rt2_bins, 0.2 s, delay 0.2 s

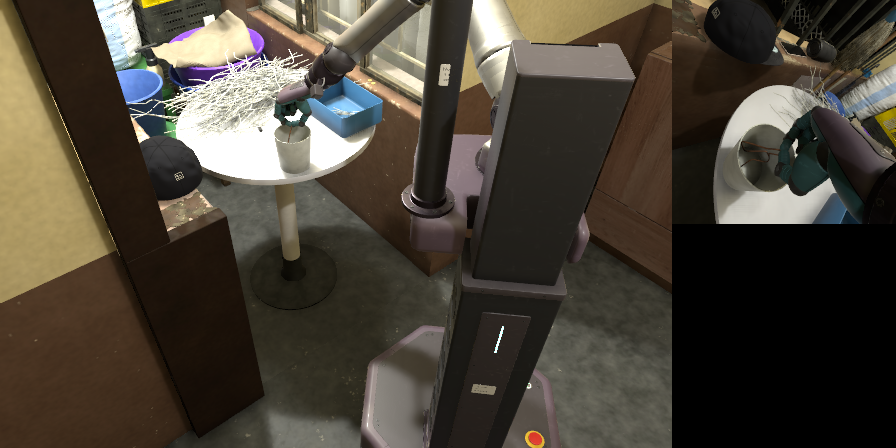R 397 497 834, 1 8 -100, 9 99 8, 0, tips 17 39 107, 20 49 108, 7 45 63, -10 43 56, -22 42 51. Camera -778 197 1629, 72 12 -69, 14 -99 -2

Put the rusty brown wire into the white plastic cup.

0 128 127 121 126 128 128 255 128 128 128 128 128 128 128 128 128 128 128 128 128 128 128
